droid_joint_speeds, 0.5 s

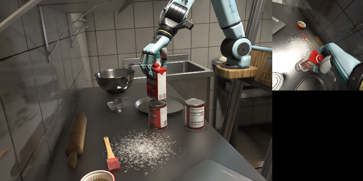R joints -2 18 34 115 -51 19 52, 708 240 1133, 0 0 -100, 91 42 0, 41, tips 14 19 124, 20 74 126, 4 74 125, -13 72 122, -28 70 109. Torso joints 697. Camera 874 1046 1322, -10 -95 -30, -99 12 -6

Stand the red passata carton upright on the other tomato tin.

[0.11, 0.03, 0.06, 0.04, 0.10, -0.12, -0.06, 0.73, 0.000, 0.000, 0.000, 0.000, 0.000, 0.000, 0.000, 0.000, 0.000, 0.000, 0.000, 0.000, 0.000, 0.000, 0.000, 0.000]
